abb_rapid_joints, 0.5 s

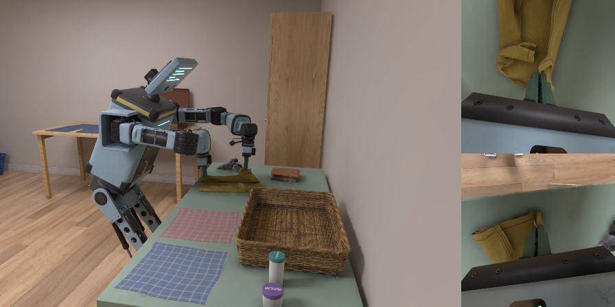R joints 112 19 -101 118 -104 65 -87, 373 25 56, 5 27 -96, -15 95 26, 2. L joints 116 13 -98 66 100 -80 56, 589 48 98, -5 -10 -99, -8 99 -10, 3. Torso joints 422. Base. Camera 786 -1638 622, -16 95 -25, 99 17 1
T_ROB_R: MoveAbsJ [112.0,19.3,-101.4,117.6,-103.9,65.2,-87.2], vmax, fine, tool0;
T_ROB_R: g_MoveTo 2.4;
T_ROB_L: MoveAbsJ [116.3,12.5,-98.1,65.6,100.3,-80.4,56.3], vmax, fine, tool0;
T_ROB_L: g_MoveTo 3.4;
Set_torso [421.7];
Set_base [0.0,0.0,0.0];

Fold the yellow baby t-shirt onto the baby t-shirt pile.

T_ROB_R: MoveAbsJ [108.2,28.7,-101.5,122.5,-109.9,56.8,-90.0], vmax, fine, tool0;
T_ROB_R: g_MoveTo 3.8;
T_ROB_L: MoveAbsJ [114.2,2.3,-98.2,54.0,98.1,-82.5,42.1], vmax, fine, tool0;
T_ROB_L: g_MoveTo 5.1;
